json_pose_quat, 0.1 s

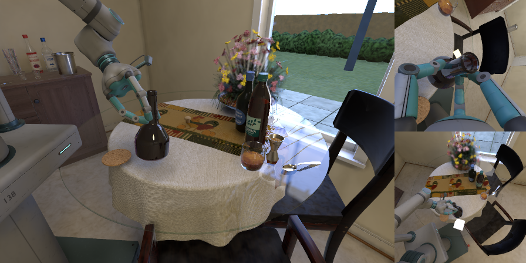R 386 196 184, 62 -41 -67, -27 -91 32, 22, tips 0 -48 178, 4 3 178, -9 2 179. Camera 576 -339 430, -7 87 -48, 100 7 -2
{"arm": {"position": [0.386, 0.196, 0.184], "rotation": [0.201, 0.911, -0.069, 0.355], "gripper": 0.022, "thumb": [0.000, -0.048, 0.178], "index": [0.004, 0.003, 0.178], "middle": [-0.009, 0.002, 0.179]}}

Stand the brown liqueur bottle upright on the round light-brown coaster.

{"arm": {"position": [0.334, 0.205, 0.176], "rotation": [0.178, 0.913, -0.097, 0.355], "gripper": 0.038, "thumb": [0.000, -0.014, 0.165], "index": [-0.032, -0.019, 0.141], "middle": [0.031, -0.017, 0.142]}}
